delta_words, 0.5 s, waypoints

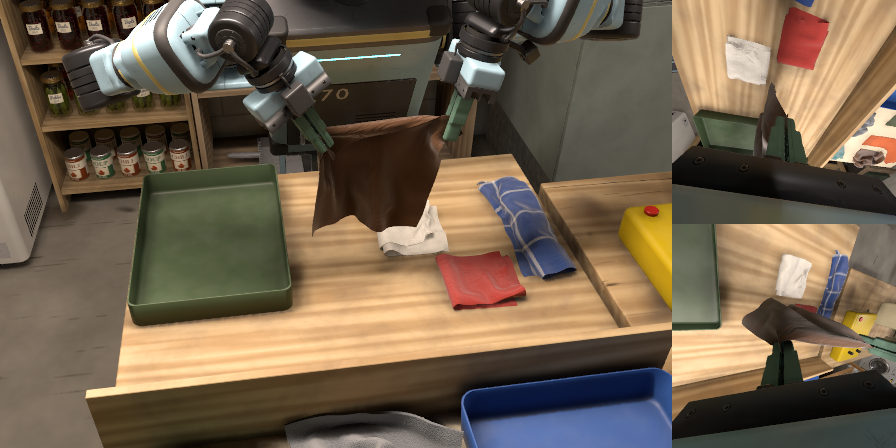R -28 549 890, 48 88 7, 75 -45 49, 3. L 164 548 913, -25 96 -9, 14 -6 -99, 2. Base. Camera 832, -1 62 78, 100 1 0

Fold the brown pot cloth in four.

R left 14 up 7 near 2 tipnear 1 ccw 1 tipright 1 open 27 L left 26 up 22 near 5 tipright 1 close 2 B500500500
